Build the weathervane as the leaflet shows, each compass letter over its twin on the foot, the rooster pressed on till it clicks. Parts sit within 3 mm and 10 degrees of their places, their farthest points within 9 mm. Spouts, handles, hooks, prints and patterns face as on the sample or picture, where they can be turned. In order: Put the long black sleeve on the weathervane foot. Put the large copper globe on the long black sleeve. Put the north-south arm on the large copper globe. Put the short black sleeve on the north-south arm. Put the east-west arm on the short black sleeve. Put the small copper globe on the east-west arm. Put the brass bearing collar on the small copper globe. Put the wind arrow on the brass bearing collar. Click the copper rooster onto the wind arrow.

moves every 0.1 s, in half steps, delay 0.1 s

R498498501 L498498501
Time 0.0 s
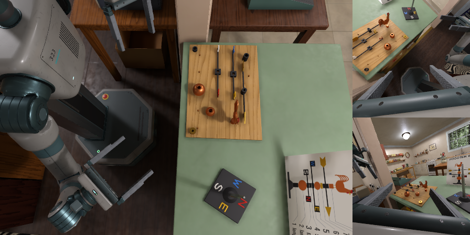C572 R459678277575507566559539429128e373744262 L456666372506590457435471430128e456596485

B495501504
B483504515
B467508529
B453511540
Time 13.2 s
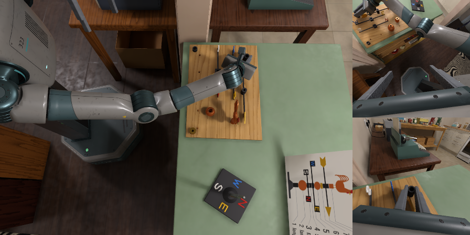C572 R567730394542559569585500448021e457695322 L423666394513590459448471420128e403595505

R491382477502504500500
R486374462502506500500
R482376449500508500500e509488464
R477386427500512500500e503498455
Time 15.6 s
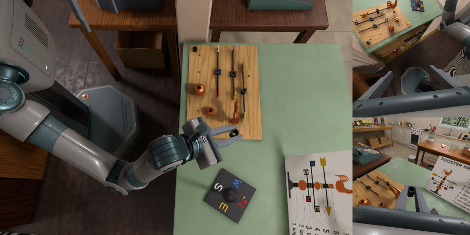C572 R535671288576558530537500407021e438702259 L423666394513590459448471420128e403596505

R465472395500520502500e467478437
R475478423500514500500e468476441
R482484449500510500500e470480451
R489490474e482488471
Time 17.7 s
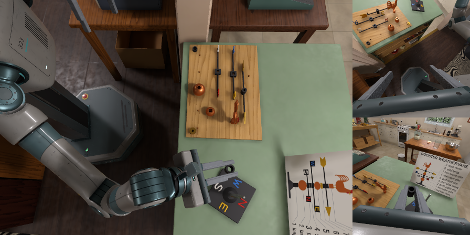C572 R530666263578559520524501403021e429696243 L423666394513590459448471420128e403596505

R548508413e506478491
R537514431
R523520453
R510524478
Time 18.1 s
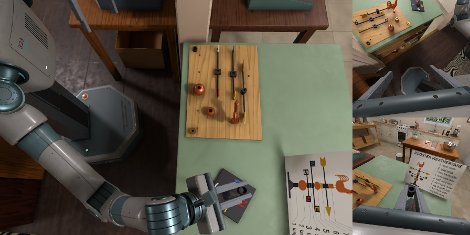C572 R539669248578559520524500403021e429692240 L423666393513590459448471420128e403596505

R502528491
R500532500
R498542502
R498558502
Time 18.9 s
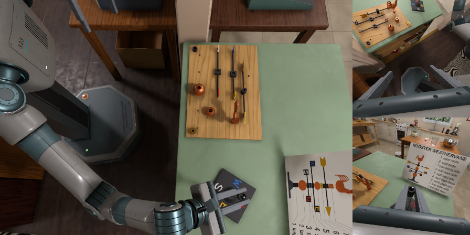C572 R540685246579559519524500403021e423701242 L423666393513590459448471420128e403596505

R498568502
R497594505e473546520
R497614505e469554527
R497628505e465558531
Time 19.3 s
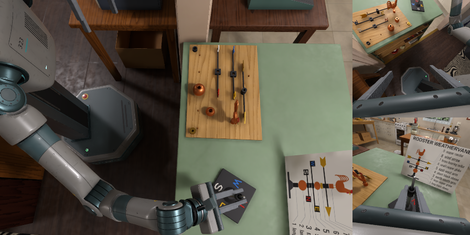C572 R541697245579558519523499403021e419707243 L423666393513590459448471420128e403596505

R497628505e465554529
R495612505e471544526
R497590505e478534521
R497560505e487520515
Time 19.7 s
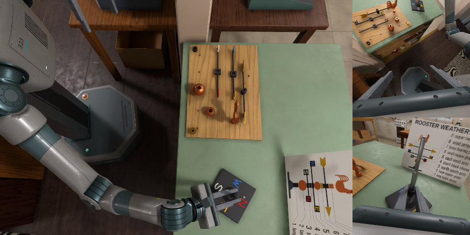C572 R541719245579558519523500403021e412717248 L423666393513590459448471420128e403596505

R497536505e496512509
R497516505
hold
hold
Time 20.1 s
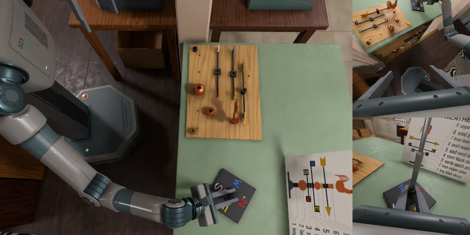C572 R541727245579558519523500403021e410720250 L423666393513590459448471420128e403596505

hold
R497498505500500502517
hold
hold
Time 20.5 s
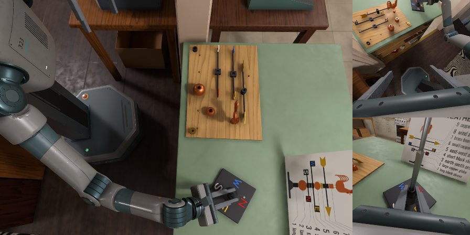C572 R540728245579559519523500403037e410720250 L423666393513590459448471420128e403596505

hold
hold
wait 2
R487490498
R475480497
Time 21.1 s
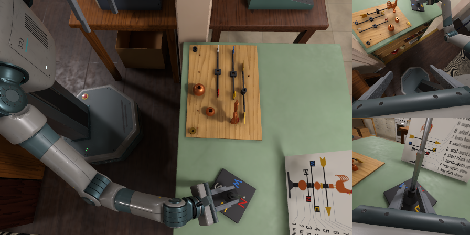C572 R540728246579559519523500403038e410720250 L423666393513590459448471420128e403596505

R451462498500498498500
R431448503500494498539
R420444526500488500500
R421448554500480502500e463500479
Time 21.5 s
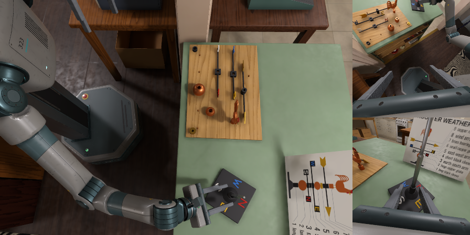C572 R532722245579558520525500403068e405720247 L423666393513590459448471420128e403596505

R435464594500470502500e480504494
R453480624498464502500e497506507
R469494643498460502500e511508516
R476498647498460502500e523506522
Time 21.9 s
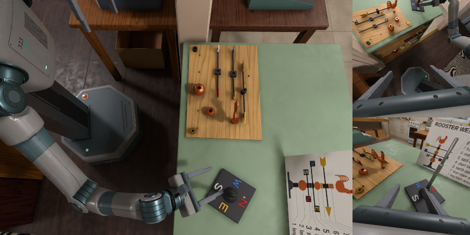C572 R522716261574560532540499409077e400721245 L423666393513590459448471420128e403596505

R479502649500458502500e529506525
R478502647500458502500e532506528
R478502645500460502500e537506531
R478502645500460502500e542504537
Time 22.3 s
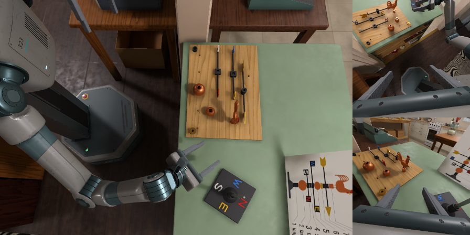C572 R518717286563561548561499421077e404722248 L423666394513590459448471420128e403596505

R478502645500460502500e545504540
R477502643498460500500e549502543
R477502643498460500500e553502549
R477502643498460500500e553500553
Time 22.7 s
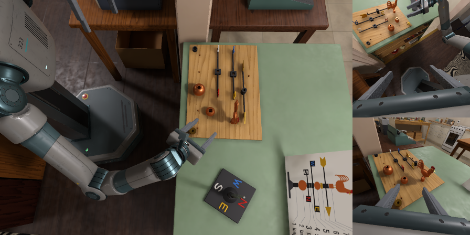C572 R515718311550562561578499437077e411723255 L423666394513590459448471420128e403596505

R477502643500460502500e556498558
R477502639500460502500e557496562
R479502629498462500500e555496562
R480502616498466500500e549494560
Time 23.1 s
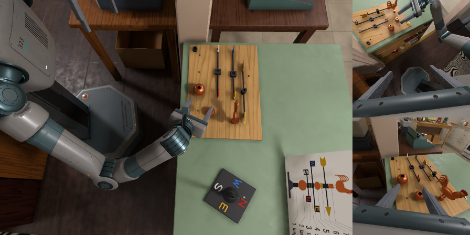C572 R511719338531563571592500460077e422722267 L423666394513590459448471420128e403596505

R485500587500476500500
R489500557500484500500
R493498528500492500500
R494498513
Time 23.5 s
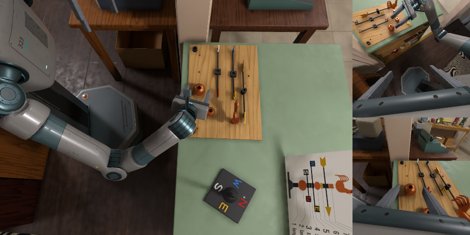C572 R509719350523563574596500471077e427722272 L423666394513590459448471420128e403595505

R497498505500498500500
hold
hold
hold
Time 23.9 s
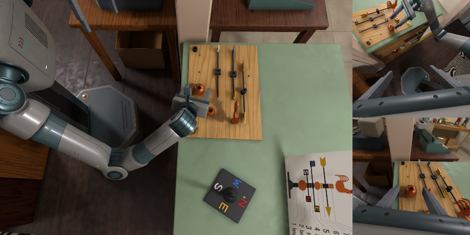C572 R509719351522563574596500472077e428721273 L423666394513590459448471420128e403595505

hold
R498498498
R499500496
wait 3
R499508504
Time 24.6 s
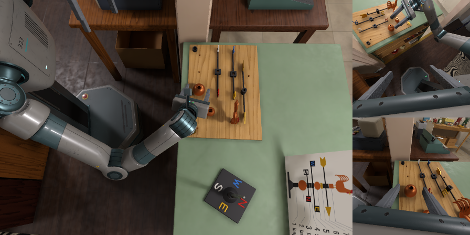C572 R509719350522563574596500472077e427721273 L423666394513590459448471420128e403595505

R500520510
R504542520
R507556525
R509558525e487522527
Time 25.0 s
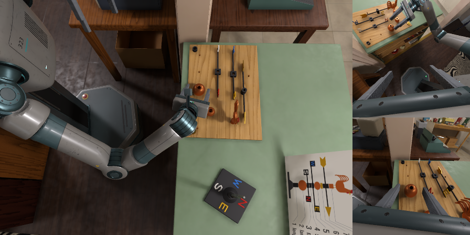C572 R510723352522563574596500472077e427723274 L423666394513590459448471420128e403595505

R506550521
R503534516
R502520508
R499508504
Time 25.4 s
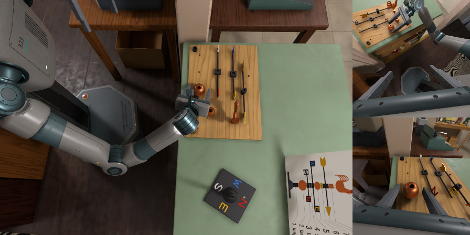C572 R511732356522563574596500472077e425726278 L423666394513590459448471420128e403595505

hold
R498500500
hold
hold
R498498500500500500460
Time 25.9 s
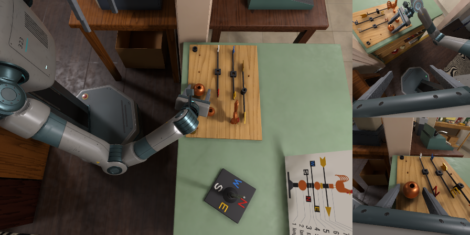C572 R511733356522563574596500472077e424726278 L423666394513590459448471420128e403595505

R498498500500500500460
R498498500500500500460
R498498500500500500490
R498492500502500500490
R498480498502500500490
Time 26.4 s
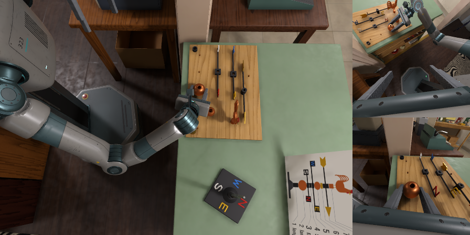C572 R511733356522563574596500472053e424726278 L423666394513590459448471420128e403595505

R499462496500502500500
R502440487500504500500
R508420470500512500500e524476487
R518408446500520500500e520474476
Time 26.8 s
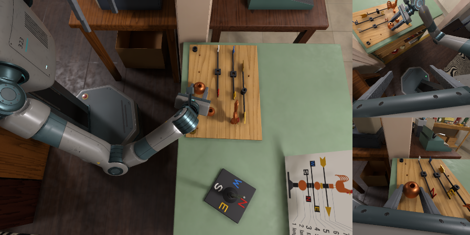C572 R512725354524563574595500469053e427724277 L423666394513590459448471420128e403595505

R527408419500530500500e514472467
R531414402500536500500e508472458
R533424391500540500500e503474455
R537430387500542500500e501476455
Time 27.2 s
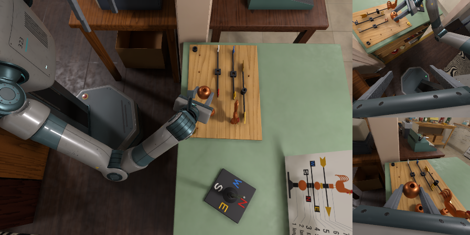C572 R516712342536563569589500454053e428720272 L423666394513590459448471420128e403595505

R538434382500544500500e499474455
R538436382500544500500e500474459
R535438381500544498500e502472461
R535438381500544498500e505470462
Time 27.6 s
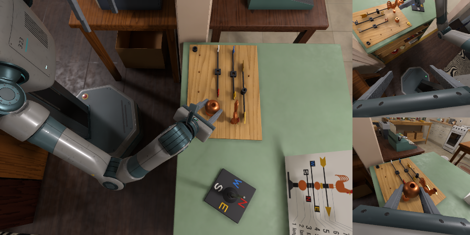C572 R523701321552563558574501433053e428716264 L423666394513590459448471420128e403595505

R535438381500544500500e507468466
R535438379500544500500e512464467
R533438381500544500500e513462471
R533438379500544498500e515460473
